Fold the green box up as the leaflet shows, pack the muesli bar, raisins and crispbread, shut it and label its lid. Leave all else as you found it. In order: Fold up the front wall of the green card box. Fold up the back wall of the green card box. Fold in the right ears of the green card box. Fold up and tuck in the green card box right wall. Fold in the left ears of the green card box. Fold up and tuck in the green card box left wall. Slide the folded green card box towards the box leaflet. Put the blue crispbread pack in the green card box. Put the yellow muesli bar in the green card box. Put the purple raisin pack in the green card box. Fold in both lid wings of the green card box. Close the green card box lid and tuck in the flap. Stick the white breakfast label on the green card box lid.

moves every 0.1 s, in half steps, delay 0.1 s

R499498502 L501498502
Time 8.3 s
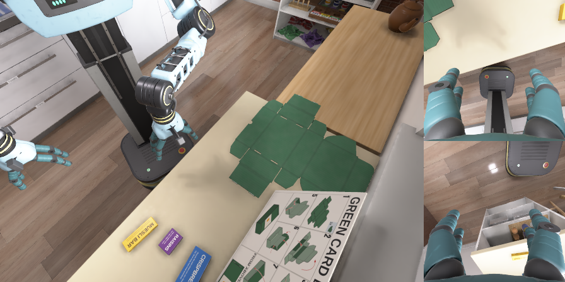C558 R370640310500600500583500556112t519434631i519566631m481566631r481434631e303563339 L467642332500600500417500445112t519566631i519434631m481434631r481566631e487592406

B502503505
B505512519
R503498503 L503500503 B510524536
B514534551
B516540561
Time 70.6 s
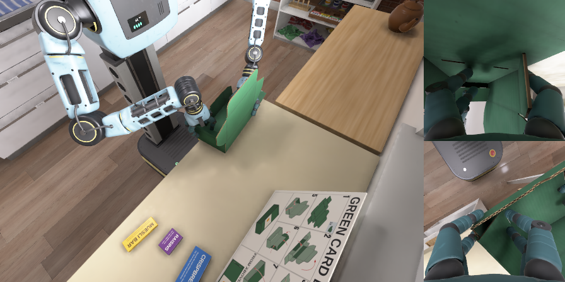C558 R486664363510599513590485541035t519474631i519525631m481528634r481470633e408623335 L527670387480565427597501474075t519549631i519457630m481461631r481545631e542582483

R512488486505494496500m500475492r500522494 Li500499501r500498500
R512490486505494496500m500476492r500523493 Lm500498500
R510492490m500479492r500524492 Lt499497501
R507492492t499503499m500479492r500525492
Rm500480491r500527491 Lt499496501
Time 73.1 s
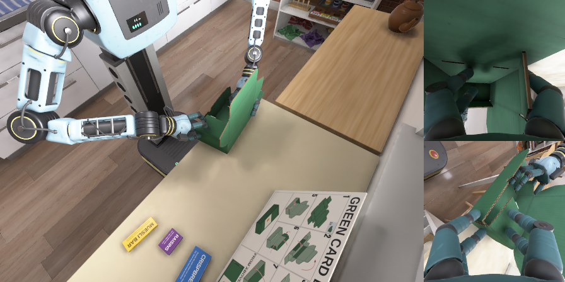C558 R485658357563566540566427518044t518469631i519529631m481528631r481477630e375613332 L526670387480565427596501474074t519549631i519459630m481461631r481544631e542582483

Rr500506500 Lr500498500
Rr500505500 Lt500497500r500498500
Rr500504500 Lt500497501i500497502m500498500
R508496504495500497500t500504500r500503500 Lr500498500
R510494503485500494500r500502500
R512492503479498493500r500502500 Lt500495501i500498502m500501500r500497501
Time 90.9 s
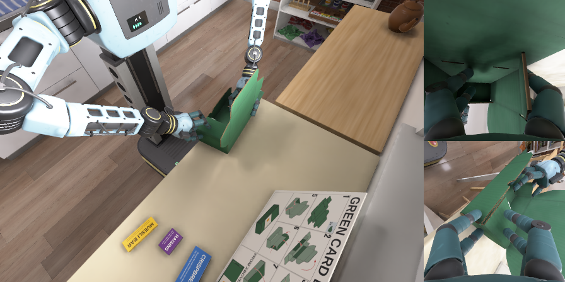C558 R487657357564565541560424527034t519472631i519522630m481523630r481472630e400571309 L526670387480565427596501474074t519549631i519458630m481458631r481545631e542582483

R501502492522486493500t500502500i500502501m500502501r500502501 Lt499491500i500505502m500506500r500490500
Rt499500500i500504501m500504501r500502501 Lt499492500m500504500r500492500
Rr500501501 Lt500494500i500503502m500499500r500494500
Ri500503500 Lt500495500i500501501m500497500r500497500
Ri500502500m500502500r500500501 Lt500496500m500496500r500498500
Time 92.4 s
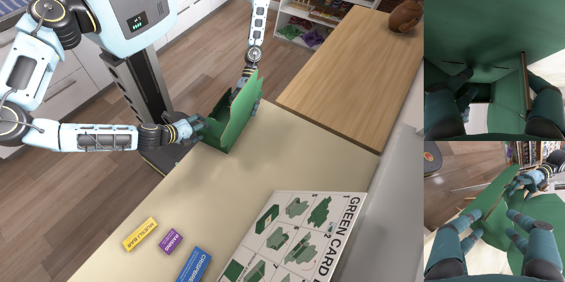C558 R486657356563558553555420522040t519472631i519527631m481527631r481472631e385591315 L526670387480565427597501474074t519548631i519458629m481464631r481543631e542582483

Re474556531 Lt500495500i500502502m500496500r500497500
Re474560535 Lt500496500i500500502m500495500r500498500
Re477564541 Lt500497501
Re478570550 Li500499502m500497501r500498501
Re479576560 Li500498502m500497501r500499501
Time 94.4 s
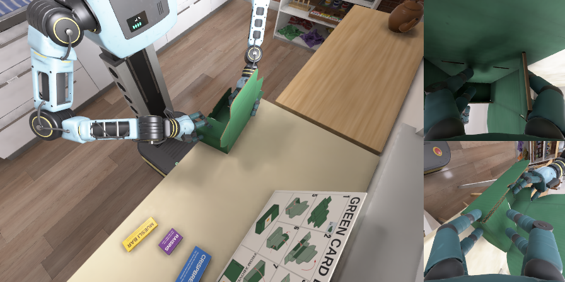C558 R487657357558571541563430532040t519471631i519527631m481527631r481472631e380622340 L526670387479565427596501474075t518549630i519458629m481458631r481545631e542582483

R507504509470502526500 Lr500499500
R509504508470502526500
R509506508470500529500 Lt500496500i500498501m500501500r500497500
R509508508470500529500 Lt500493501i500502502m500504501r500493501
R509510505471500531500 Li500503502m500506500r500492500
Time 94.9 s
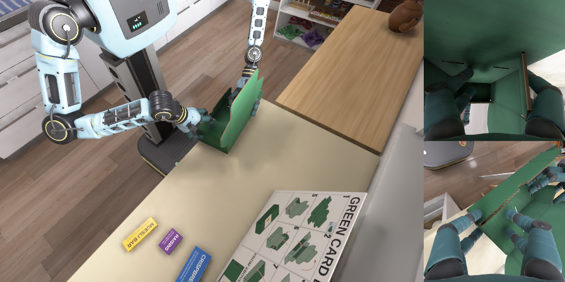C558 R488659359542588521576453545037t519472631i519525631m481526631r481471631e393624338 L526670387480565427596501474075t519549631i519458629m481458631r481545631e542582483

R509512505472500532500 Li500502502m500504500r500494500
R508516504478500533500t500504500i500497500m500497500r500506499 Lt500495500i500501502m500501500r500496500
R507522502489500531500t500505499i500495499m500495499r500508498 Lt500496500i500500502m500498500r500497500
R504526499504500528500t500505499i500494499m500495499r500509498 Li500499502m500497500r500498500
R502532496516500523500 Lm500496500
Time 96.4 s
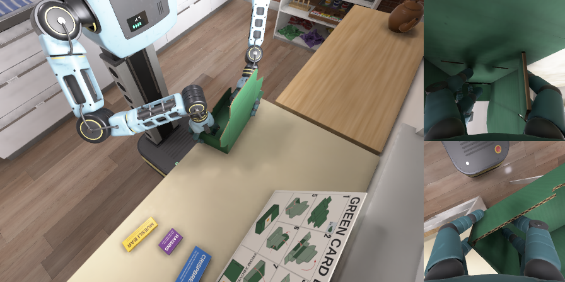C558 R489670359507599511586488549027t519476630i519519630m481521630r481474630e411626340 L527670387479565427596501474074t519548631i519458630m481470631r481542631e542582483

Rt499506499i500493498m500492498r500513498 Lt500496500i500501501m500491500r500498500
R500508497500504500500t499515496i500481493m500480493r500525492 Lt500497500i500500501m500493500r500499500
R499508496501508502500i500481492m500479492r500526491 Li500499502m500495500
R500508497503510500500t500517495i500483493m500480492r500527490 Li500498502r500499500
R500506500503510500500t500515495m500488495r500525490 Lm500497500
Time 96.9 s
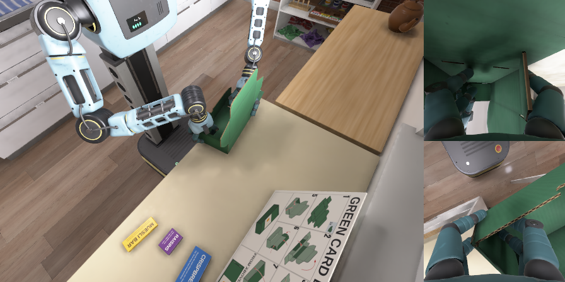C558 R488671358507599511587489547011t519481629i519508626m481510627r481480629e410626340 L526670387480565427597501474074t519550630i519459629m481460631r481545631e541582483

R499504498503508498500t499515495i500487494r500525490 Lt500496501i500497502
R497504500503508498500i500486493m500489495
R497504500506508498500t499515494i500484491m500487493r500524489
R496504498506510498500i500483490m500484491r500524488
R496504498507508499500t500515493i500482489m500482490r500524488 Lt500495500i500500501m500502500r500496500
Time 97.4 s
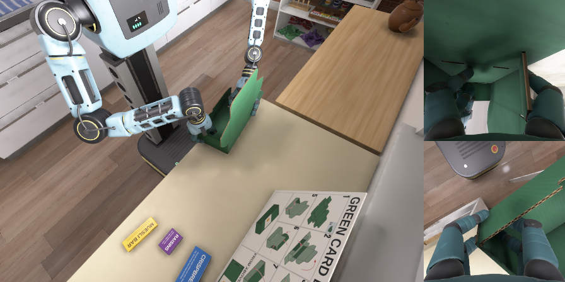C558 R487671358509599513590487541007t519484628i519508627m481509627r481485629e408627340 L526670387480565427596501474075t519550631i519459630m481458631r481545631e541582483

R496502498508506497500t500516493i500481489m500480489r500524488 Lt500494500m500503500r500495500
R496500498509502495500i500480488m500478487r500525487 Li500501502
R496500498508502497500t499516492i500479487m500477486 Lt500495501i500500502m500501501r500497501
Rt499516492i500478486m500475485r500526486 Lt500496501i500499502
R499500498504502499500t499517492i500477485m500474484r500527485 Lt500497501m500498500r500499500
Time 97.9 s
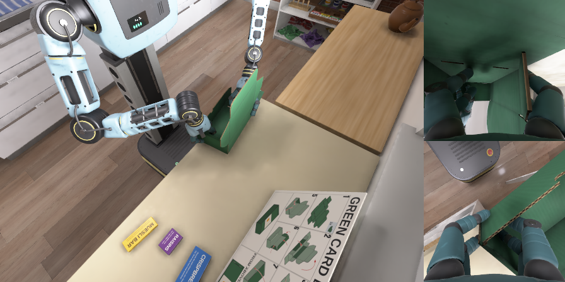C558 R487671358512598517591482537005t519486628i519507627m481511627r481486628e405627341 L526670387480565427597501474074t519549631i519458629m481460631r481544631e542582483

Ri500476484m500473483r500528484 Li500498502
Rt499518491i500475483m500472482r500529483 Li500499502m500499500r500498500
Rt499519491i500474482m500471481 Lt500494500i500501502m500502500r500495500
Rt499519490i500473481m500470480r500530482 Lt500493500i500503502m500505500r500493500
Rt499520490i500473480m500469479r500531481 Li500504502
Lt500495501i500502502m500502500r500495501
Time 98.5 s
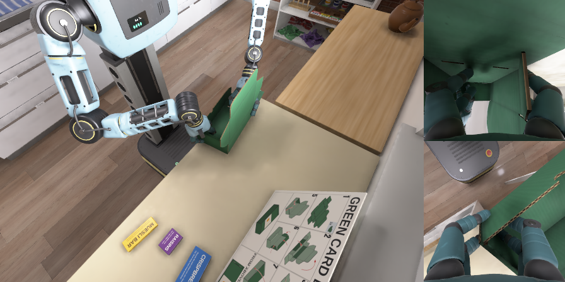C558 R487671358512598518591482536004t519487628i519507627m481511627r481487628e405627341 L526670387479565427596501474074t519548631i519458630m481461631r481543631e542582483

Li500501501m500498500r500497500
R499500498502500503500i500472479m500469478r500531480 Lt500497500i500499501m500497500r500499500
R500502500500500510500 Lm500496500
R502504499501502517500 Lr500499500
R502506499499502521500 Li500498502
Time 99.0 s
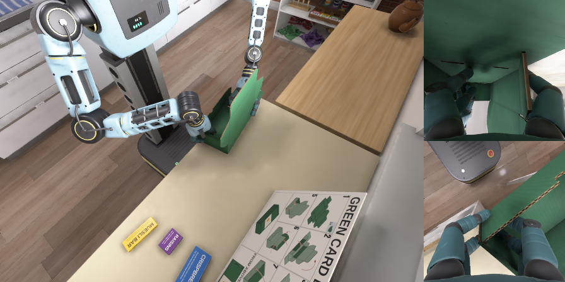C558 R487671358509598517592485537004t519487628i519507627m481510627r481487628e406627341 L526670387480565427597501474075t519549631i519458629m481459631r481544631e542582483

R503506500500502523500 Lt500497501m500498500r500499500
R503508500500502523500t499520489m500470480r500531481
R502508499501502520500 Lm500499500
R502508499501502514500t499521488i500475480m500471481 Lt500494500i500500502m500503500r500495500
R499508498502502509500 Lt500491500i500506501m500508499r500490500
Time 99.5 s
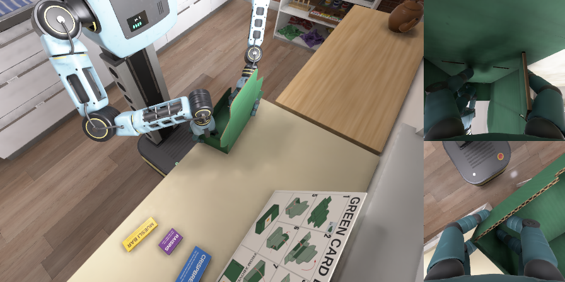C558 R487671358494599514593501537003t519485628i519505626m481510626r481486628e415626341 L526670387479565427596501474074t519549631i519459630m481458631r481545631e542582483

R499508498 Lt500489500i500508501m500510499r500488500
Rt499522488i500476482m500472483 Lt500492501i500506502m500506500r500491500
Lt500494500i500503501m500499500r500495500
R499508498504502505500 Lt500496500i500501501m500495500r500497500
R499510498502502509500 Li500500501m500494500r500498500
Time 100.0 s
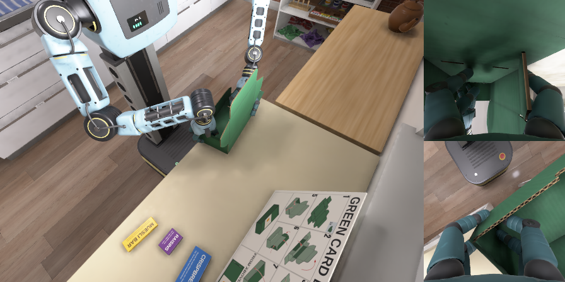C558 R487671358493599514593501537003t519485628i519505626m481510626r481486628e416626341 L526670387480565427597501474074t519548631i519458630m481465631r481543631e542582483

R500512497500502513500 Lt500497501i500499502r500499501
R500516497500502516500 Lm500496500r500499500
R500518497500502516500 Li500498502
R500520497501502517500
R498520497500504516500m500472482r500534478 Lt500493500i500501501m500503500r500494500
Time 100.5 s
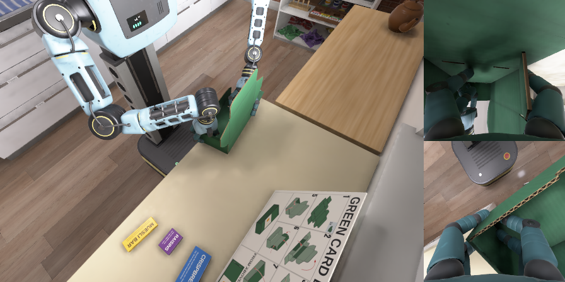C558 R487671358485598511592510537003t520485629i519504625m481509625r481486628e420625342 L526670387480565427597501474075t519550631i519459630m481459631r481545631e542582483

R498520497 Lt500491500i500504501m500506500r500491500
Li500505501r500490500
Lt500493500i500503501m500502500r500494500
Lt500495501i500501502m500498501r500496501
Li500500502m500496501r500497501
R498518497t499516492i500485490m500481490r500524487e503498498 Lt500496501i500499502m500496500r500498500
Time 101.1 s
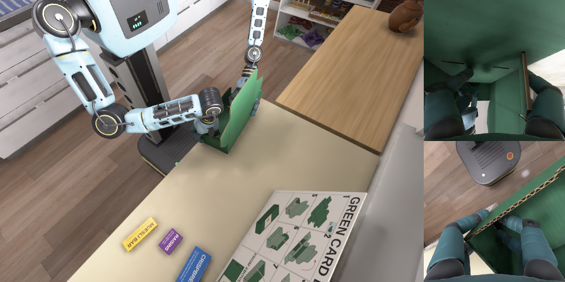C558 R487671358482598510592513536003t520484629i519504625m481509625r481486628e422625343 L526670387480565427597501474074t519549631i519458630m481461631r481544631e542583483

R498510497t500504499i500496498m500495498r500506498e504494492 Li500498502m500497500r500498500
R499502498504500502500t500499500i500502500m500501500r500499500e499490486 Li500500502m500500499r500496500
R500496500503496488500t500499500m500501500r500499500e480492478 Lt499493500i500504502m500504500r500492500
R501490502503490472500 Lt499492500m500505500r500491500
R502482503503486462500 Lt500493500i500504501m500503500r500493500
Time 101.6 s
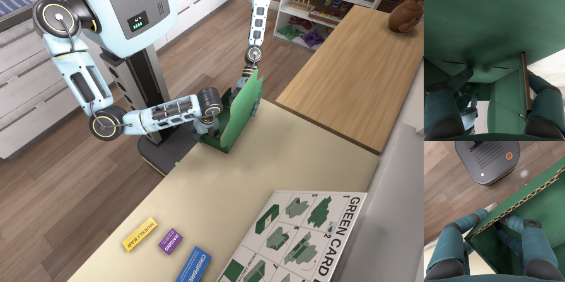C558 R488671358489599511592506539008t520482629i519506625m481511625r481483629e419623339 L527670387479565427596501474074t519548631i519458630m481462631r481543631e542582483

R502476503505486461500m500499500 Lt500495500i500502501m500499500r500496500
R501470502516490465500i500499500 Lt500496500i500501501m500497500r500498500
R499464498524494469500t499503499r500506498 Lt500497501i500500502m500496500
R498462497529498469500m500497499r500508498 Lr500499500
R496464495527500466500t499505498i500498499r500510497e436502500 Li500499502m500497500
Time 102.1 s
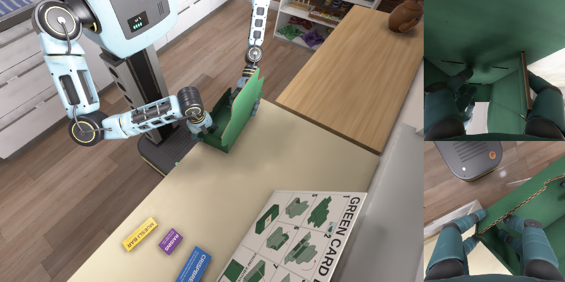C558 R488665358514596522587477544012t520480630i519507626m481513626r481478630e405623335 L527670387479565427597502474075t519549631i519458630m481460631r481544631e541582483

R495470494521502463500m500496498r500511496e427502504 Lt500497500
R492476493513502459500t499506498i500497499r500512496e419498508 Lt500495500i500501502m500501500r500496501
R492480493508502455500t499507497i500496498m500495497r500513495 Lt500493500i500504502m500505500r500492500
R491480495510504454500m500494497r500514495 Lm500504500
R492482493515504458500t499508497i500495497r500515495 Lt500495500i500502501m500502500r500495500
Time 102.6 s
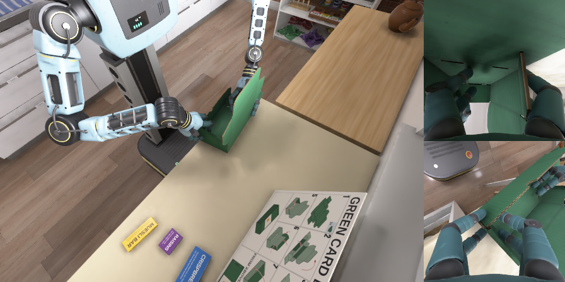C558 R487661358543584532576447538013t520479630i519508627m481514627r481478630e387623337 L526670387479564426597502474074t519548631i519457630m481462631r481543631e541583484

R492484493522504460500t499506498i500499499m500496499r500509497 Lt500496500i500502501m500498500r500497500
R493486491526504462500t499501500i500504502m500503502r500505499 Lt500497500i500501501m500497500r500498500
R494488489530504464500t499503500i500501501m500499501r500507499 Li500500502m500497500r500499501
R494492489531504465500i500500501r500508499 Lt500498501m500497500
R495498491531504468500t499505499
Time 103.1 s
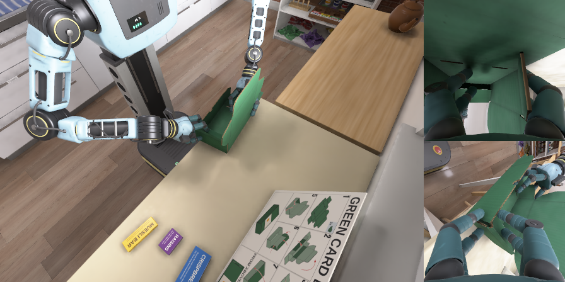C558 R486659356563564544560424525019t520477630i519512629m481518629r481474631e376620340 L526670387479565427597502474075t519548631i519457630m481460631r481544631e541583483

R495504494526504472500m500498500 Li500499502r500499500
R499510496521504478500 Lt500497500i500500501m500501500r500497500
R502516499514502486500t499502500 Lt500493500i500506501m500506500r500491500
R504520502i500500501m500499500r500506499 Lt500491500i500509501m500509500r500487500
R505524503t499499501i500501501m500499500r500503500 Lt500492501i500507502m500507500r500490500
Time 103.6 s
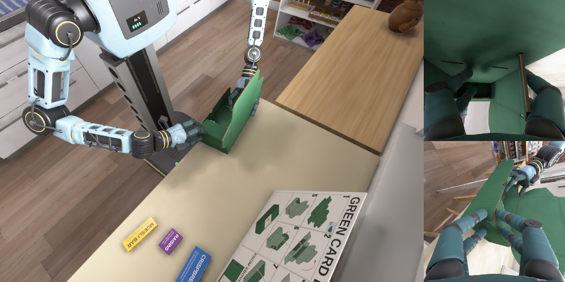C558 R484660355573544552546412510013t519482630i519511629m481521630r481479629e372622346 L526670387480565427597501474074t519548631i519457630m481462631r481543631e541583483

R505528503500500500500t499497501i500502501m500498500r500501501 Lt500494501i500505502m500501500r500494500
R507532505r500498502 Lt500496500i500503501m500496500r500496500
R508532504m500494499 Li500501501m500495500r500497500
Rt500498501i500499500m500492499r500495502 Lt500497500m500495500r500498500
Ri500495499m500488499r500496502 Li500499501m500496500r500498500
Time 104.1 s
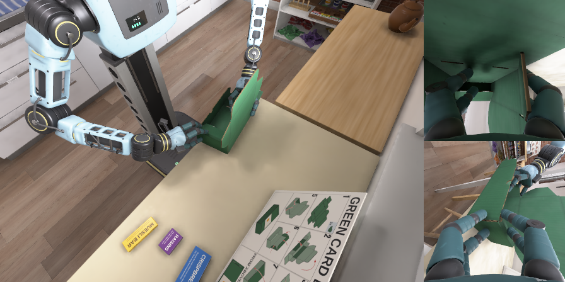C558 R484662355574543551545411510022t519480630i519519631m481531632r481483629e372623347 L526670387480565427597501474074t519548631i519458630m481462631r481544631e541583483

Rt500501500i500490498m500483498r500500501 Lm500497500r500498500
Ri500489497m500482497r500501500 Lt499497500r500498500
Lr500498500
Rt499502499
Li500498502m500499500
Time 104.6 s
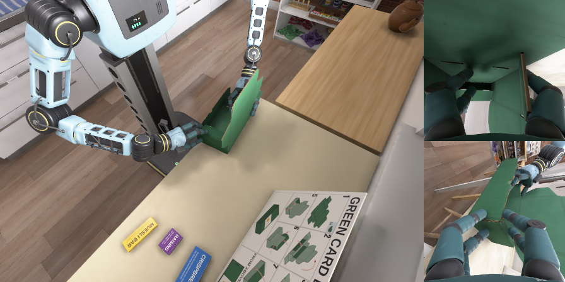C558 R484663355574543551545411510024t519480630i519520632m481533632r481483629e372623348 L526670387480565427597501474075t518549631i519458630m481459631r481545631e541583483

R509514505
R508502504 Lm500498500
R507488505 Lm500499500
R507478505498500501500
R502476506493500495500
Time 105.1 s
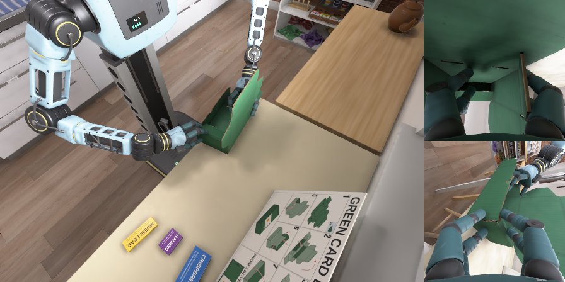C558 R484661355574544551545412511020t519478630i519514630m481526631r481478630e371623347 L526670387479565427597501474075t518549631i519457630m481458631r481545631e542582483

R501484507486502486500
R496494508478504479500
R496500508473504473500
R496502508470504472500t500503500r500505499
R496504508470506472500t500503500m500498500 Lr500498500
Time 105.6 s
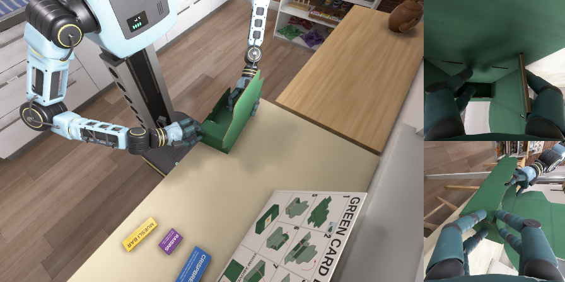C558 R483659356581540542532409525013t519480630i519509629m481515629r481481630e366622352 L526670387479565427597501474075t518548631i519457630m481458631r481545631e542582483

R496506508470506472500t500503500i500499500r500504499
R496506508470506472500i500498500m500498500
R497508505472504474500t500502500i500501500r500503500 Li500498501
R501512504481502482500i500501500m500498500r500503500
R502518503t499501500r500503500
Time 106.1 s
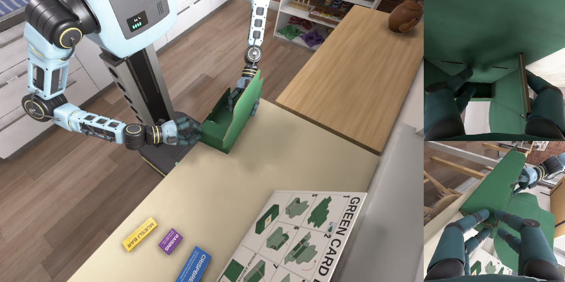C558 R482660357590531531515411543007t519485629i519509629m481513629r481485629e362623362 L526670387479565427597501474075t518548631i519457630m481458631r481545631e542582483

R503522500m500498500
R503524500t499499501i500496500r500502500
R503526500t500498501m500496499
R503530500
R503532500
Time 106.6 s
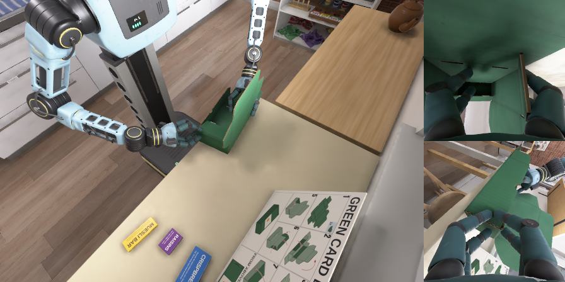C558 R482663356590529531514411544001t519489628i519506629m481522632r481488629e364625365 L526670387480565427597501474075t518549630i519457630m481458631r481545631e541582483

R503534500t500496502i500500501m500490498r500499501
R504534499r500498501
R503532498i500500499m500482496r500499500
R504526499t499497501i500499499r500501499
Rm500476495 Lt500498501m500499500
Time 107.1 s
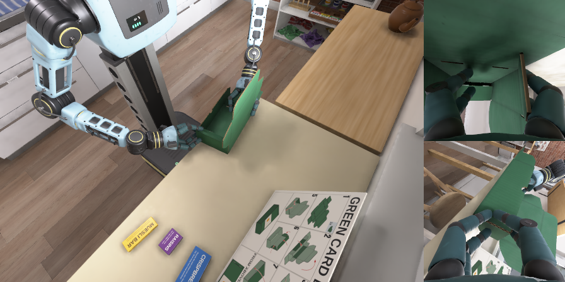C558 R481667356590529531513411544000t519489628i519506629m481533633r481487629e365626366 L526670387480565427597501474075t518549630i519457630m481458631r481545631e541583483

Rr500501500
Lr500498500
Lt500495501i500502502m500504500r500494501
Rt500500501i500495497m500471493r500506498 Lt500491500i500507501m500510499r500488500
R503516498t500509496i500481489m500456484r500519491 Lt500489500i500510501m500512499r500486500
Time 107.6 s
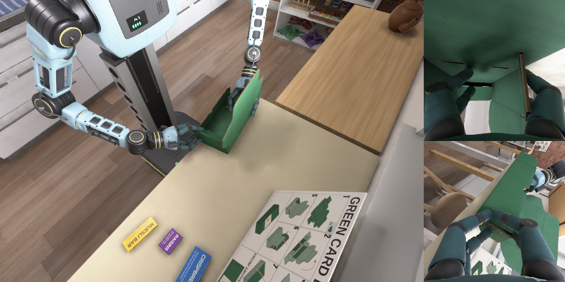C558 R481667356590530531514412545000t519490628i519505628m481534633r481488629e365626366 L526670387480565427597501474075t519548631i519458630m481460631r481544631e541583483

Rt500514493i500474483m500448476r500527484 Lt500490500m500508500r500488500
R504518499t500514492i500476483m500447475r500528483 Lt500493500i500507501m500501500r500492500
R504518499t499515492i500477483m500446474 Lt500495500i500504501m500496500r500495500
Ri500476483m500445473r500527484 Lt500496500i500503501m500494500r500497500
Rt499516492i500475482m500444472r500527483 Lt500497500i500501501m500494500r500498500
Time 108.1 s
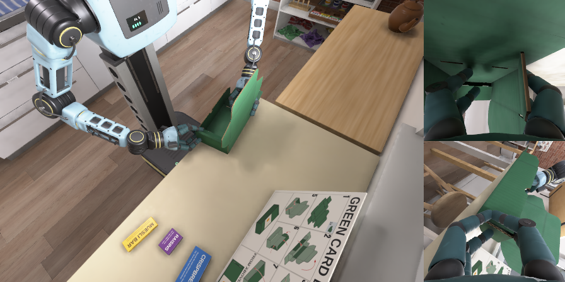C558 R482668356590530530514412546000t519491627i519501627m481534633r481491627e365626366 L526670387480565426597501474074t519548631i519457630m481465631r481543631e541583483

Rt499516491i500474480m500443470r500528482 Lm500495500r500498500
Rt499517490i500474479m500442469r500529481 Lt500497500i500500501m500496500r500499500
Ri500473478m500442468r500530480 Li500499501m500497500
Rt499518489i500472477m500441467r500531479 Lm500497500
Rt499519489i500471476m500440466r500531478 Lr500499500
R503518500m500440465r500532478 Lt500497500i500498501
R505518503
R508518507
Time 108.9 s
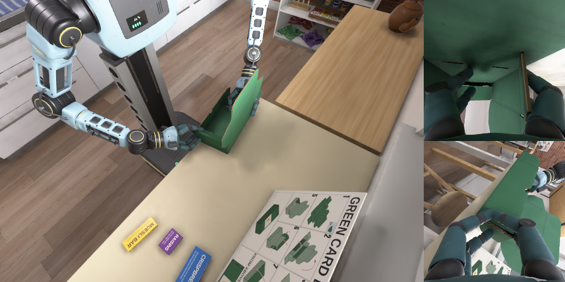C558 R482668356590530530514413547000t519492627i519501627m481534633r481491627e365626366 L526670387480565426597501474075t519549630i519458630m481458631r481545631e541583483

R512520509 Lt500497501
R513520510 Lm500499500
hold
Rr500531478 Lm500501500r500497500
Lt500494501i500502502m500504501r500493501
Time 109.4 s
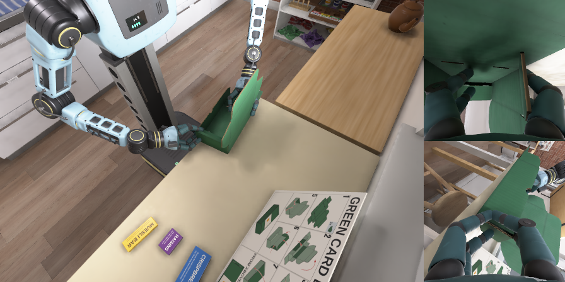C558 R482668356591531529514413547000t519492627i519501627m481534633r481492627e365626366 L526670387480565426597501474075t519550631i519458630m481457631r481546631e541583483

Lt500492500i500504501m500506500r500491500
Ri500471475 Li500504502m500506500
R513520510507498502500 Lt500493500m500503499r500493500
R513522510501498504500 Lt500495501i500502502m500499500r500495501
R513522510495498509500 Li500501501m500497500r500497500
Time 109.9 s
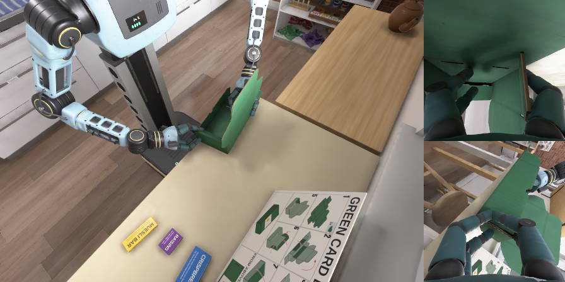C558 R482668356591531529515413547000t519492627i519501627m481534633r481492627e365626366 L526670387480565426597501474074t519548631i519458630m481463631r481544631e541583483

R513522510490498513500m500440465 Lt500496500i500500501m500496500
R512524509487498513500t500518490i500470475 Lt500496500i500499501r500498500
R512526509487498513500 Lt500497500m500497500
R512526509489498511500e506500482 Li500498501
R512524509495498509500m500444467 Lr500498500
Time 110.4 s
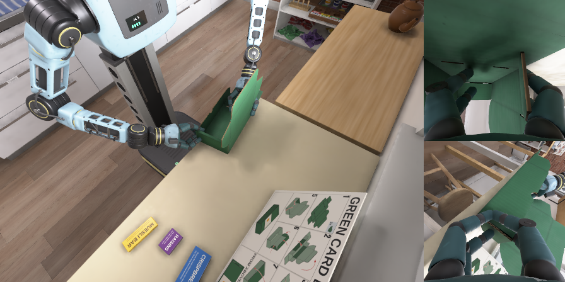C558 R482668356588541524521421558000t519492626i519502627m481529632r481492626e363624361 L526670387480565426597501474075t519549631i519458630m481459631r481545631e541583483

hold
Lm500499500
Rm500447468
hold
R511524507506496501500t499516491i500473479m500450472r500527482 Li500499501m500501500r500497500
